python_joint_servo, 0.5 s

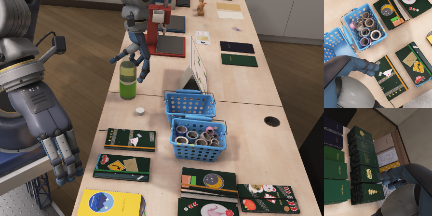R joints -36 -2 -3 107 -27 46 46, 597 60 436, 0 0 -100, 100 0 0, 81, tips 13 -10 103, 18 89 104, 3 90 105, -11 90 102. L joints 72 10 -14 119 16 59 -34, 274 447 282, -13 -63 -76, -50 -62 60, 81, tips 13 11 103, 20 -89 104, 5 -89 105, -8 -34 55. Torso joints 489. Camera 981 -108 839, -56 56 -61, 67 74 7
right.servo_j([-0.620, -0.035, -0.059, 1.865, -0.465, 0.801, 0.801])
right.gripper.move(0.081)
right.move_thumb(0.013, -0.010, 0.103)
right.move_index(0.018, 0.089, 0.104)
right.move_middle(0.003, 0.090, 0.105)
right.move_ring(-0.011, 0.090, 0.102)
left.servo_j([1.263, 0.178, -0.240, 2.073, 0.286, 1.033, -0.590])
left.gripper.move(0.081)
left.move_thumb(0.013, 0.011, 0.103)
left.move_index(0.020, -0.089, 0.104)
left.move_middle(0.005, -0.089, 0.105)
left.move_ring(-0.008, -0.034, 0.055)
torso.move(0.489)

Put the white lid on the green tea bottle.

right.servo_j([-0.620, -0.035, -0.058, 1.867, -0.466, 0.799, 0.802])
left.servo_j([1.248, 0.303, -0.236, 2.056, 0.062, 0.958, 0.077])
left.move_thumb(0.013, 0.010, 0.103)
left.move_ring(-0.008, -0.034, 0.056)
